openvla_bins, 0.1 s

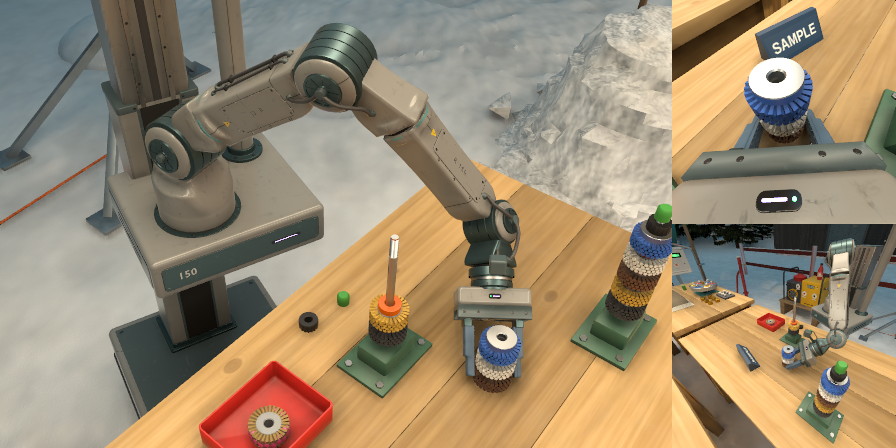R 236 218 1035, -3 97 -23, -100 -3 3, 57. Camera 869, 0 -75 -67

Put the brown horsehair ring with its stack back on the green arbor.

128 125 125 128 128 128 121
